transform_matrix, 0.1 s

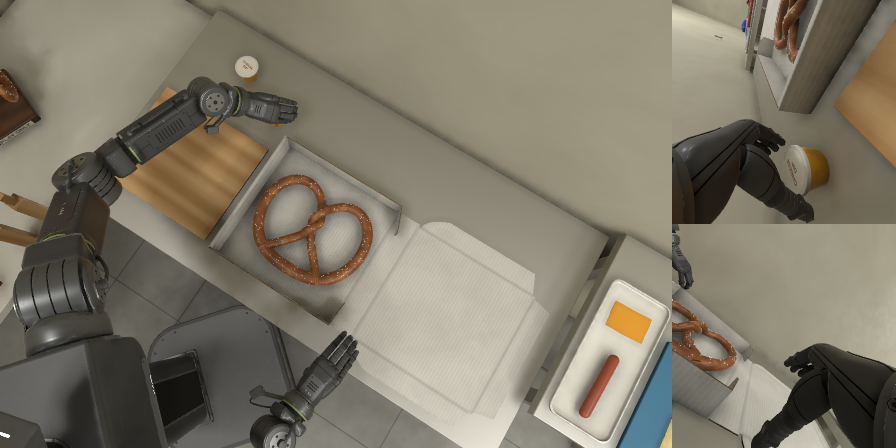R 405 5 113, 51 32 -80, 68 42 60, 81, tips 13 -11 103, 18 89 104, 3 90 105, -11 90 102, -24 88 86. L 443 580 45, 34 40 -85, -76 65 0, 76, tips 12 5 105, 17 -83 106, 3 -83 105, -11 -84 102, -24 -83 88. Base. Camera 425 57 1153, 6 19 -98, 95 -31 0
right matrix: -0.529 0.679 0.510 0.405 0.849 0.424 0.317 0.005 -0.001 0.600 -0.800 0.113; gripper: 0.081; thumb: 0.013 -0.011 0.103; index: 0.018 0.089 0.104; middle: 0.003 0.090 0.105; ring: -0.011 0.090 0.102; little: -0.024 0.088 0.086
left matrix: -0.548 -0.763 0.342 0.443 -0.648 0.646 0.404 0.580 -0.529 0.000 -0.848 0.045; gripper: 0.076; thumb: 0.012 0.005 0.105; index: 0.017 -0.083 0.106; middle: 0.003 -0.083 0.105; ring: -0.011 -0.084 0.102; little: -0.024 -0.083 0.088
base: 0.000 0.000 0.000

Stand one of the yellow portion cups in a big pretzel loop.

right matrix: -0.529 0.678 0.510 0.405 0.849 0.423 0.317 0.006 -0.001 0.600 -0.800 0.113; thumb: 0.012 -0.011 0.103
left matrix: -0.548 -0.763 0.342 0.443 -0.647 0.646 0.405 0.580 -0.530 0.000 -0.848 0.022; thumb: 0.012 0.005 0.104; ring: -0.010 -0.084 0.103; little: -0.023 -0.083 0.088
